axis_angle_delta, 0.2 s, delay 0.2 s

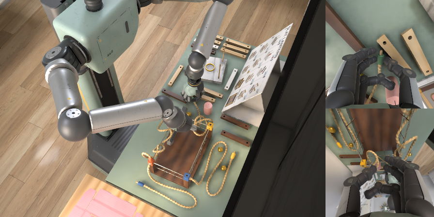R 516 -78 199, -7 40 -92, -98 -18 -1, 15, tips 0 -17 145, 23 20 147, 0 16 147, -23 -21 97. L 410 146 18, -3 2 -100, 57 83 0, 13, tips 0 18 145, 23 -16 146, 0 -13 147, -23 22 98. Base. Camera 905 -639 1442, -35 39 -85, 81 59 -6

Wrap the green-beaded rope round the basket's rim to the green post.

right position: 0.0 0.0 0.0; gripper: 1.5; thumb: 0.0 0.0 0.0; index: 0.0 0.0 0.0; middle: 0.0 0.0 0.0; ring: 0.0 0.0 0.1
left position: 0.0 0.0 0.0; gripper: 0.0; thumb: 0.0 -0.6 -0.1; index: 0.0 0.0 0.0; middle: 0.0 1.0 -0.3; ring: 0.0 0.0 0.1
base: 0.0 0.0 0.0
